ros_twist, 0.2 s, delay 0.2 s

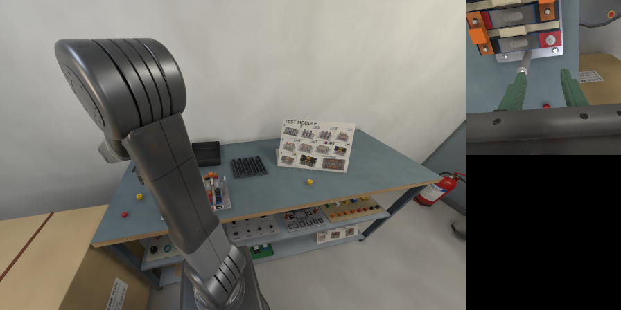R 396 209 184, 0 -1 -100, -100 3 0, 45. Base. Head -11 38. Camera -85 -16 684, 77 -15 -62, -19 -98 0

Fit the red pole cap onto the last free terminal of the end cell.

twist: {linear: {x: 0.017, y: 0.254, z: -0.071}, angular: {x: 0.00, y: 0.00, z: 0.00}}
gripper: {position: 0.045}
cmd_vel: {linear: {x: 0.000, y: 0.000}, angular: {z: 0.00}}
head: {pan: 0.00, tilt: 0.00}
